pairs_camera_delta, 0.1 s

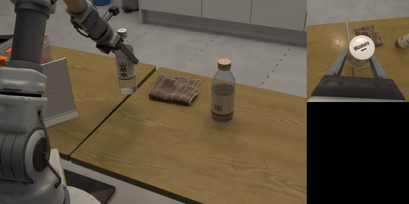R -86 -146 1335, 44 39 81, 76 33 -57, 60. Camera 801, -6 -83 -56

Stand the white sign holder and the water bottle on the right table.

position x=-44 y=-23 z=+33 rotation rx=-0.4 ry=-6.6 rz=-4.4 grip=-10
